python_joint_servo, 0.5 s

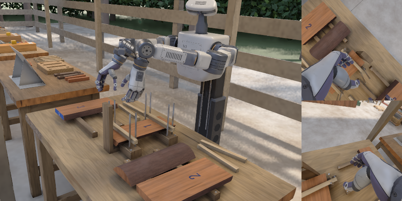R joints 90 10 -82 69 -126 91 -69, 697 -15 248, 14 31 -94, 66 -73 -14, 64, tips 15 7 124, 21 86 126, 4 86 125, -13 87 122, -28 88 109. L joints 94 30 -81 59 -89 85 -70, 713 165 285, 7 -74 -67, -27 -66 70, 56, tips 15 -12 125, 21 -82 126, 4 -83 125, -13 -83 122, -27 -85 109. Torso joints 756. Base. Camera 1346 1145 688, -59 -73 -35, -79 62 3
right.servo_j([1.571, 0.172, -1.423, 1.199, -2.193, 1.592, -1.205])
right.gripper.move(0.064)
right.move_thumb(0.015, 0.007, 0.124)
right.move_index(0.021, 0.086, 0.126)
right.move_middle(0.004, 0.086, 0.125)
right.move_ring(-0.013, 0.087, 0.122)
right.move_little(-0.028, 0.088, 0.109)
left.servo_j([1.643, 0.529, -1.409, 1.037, -1.558, 1.480, -1.217])
left.gripper.move(0.056)
left.move_thumb(0.015, -0.012, 0.125)
left.move_index(0.021, -0.082, 0.126)
left.move_middle(0.004, -0.083, 0.125)
left.move_ring(-0.013, -0.083, 0.122)
left.move_little(-0.027, -0.085, 0.109)
torso.move(0.756)
base.move(0.000, 0.000, 0.000)

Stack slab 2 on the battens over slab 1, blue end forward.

right.servo_j([1.572, 0.170, -1.424, 1.201, -2.194, 1.595, -1.203])
right.move_index(0.021, 0.086, 0.125)
right.move_middle(0.004, 0.085, 0.126)
right.move_ring(-0.013, 0.087, 0.121)
left.servo_j([1.643, 0.533, -1.408, 1.040, -1.557, 1.481, -1.218])
left.move_middle(0.004, -0.082, 0.126)
base.move(0.004, 0.124, 0.072)
